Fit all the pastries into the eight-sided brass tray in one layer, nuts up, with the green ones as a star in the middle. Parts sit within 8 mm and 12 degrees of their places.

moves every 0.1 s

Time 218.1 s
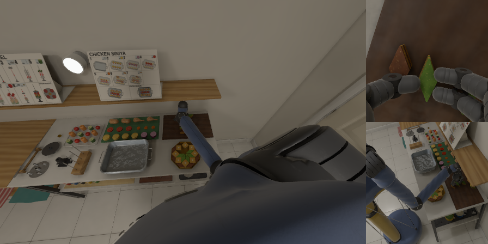C552 R500727417500600500459500591017t500479659i515519659m485519660e554685306 E471552

R480498491500509500500t500504498i500497499
R474498488500510500500
R472499485500510500500t500505498i500496499m500496498e496499505
R473498482500509500500e498499504
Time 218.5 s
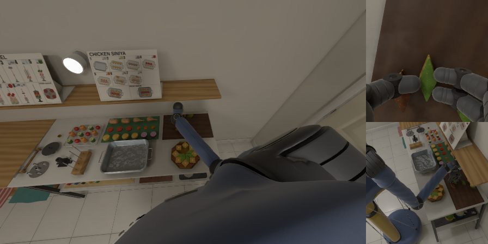C552 R490727413500600500472500596016t500480659i515518660m485519660e554685308 E471552

R476496480500509500500m500495498e499499501
R480492478500509501500e502499500
R489484473500509501500e513499500
R498478469500509500500
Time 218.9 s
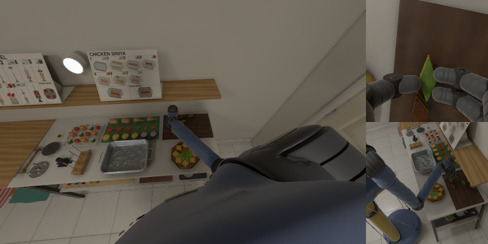C552 R482725405500600501483499599016t500480659i515518660m485518660e558684308 E471552

R504483468499509500500
R507492468499509501500
R508498469499509501500
R509499469499509500500
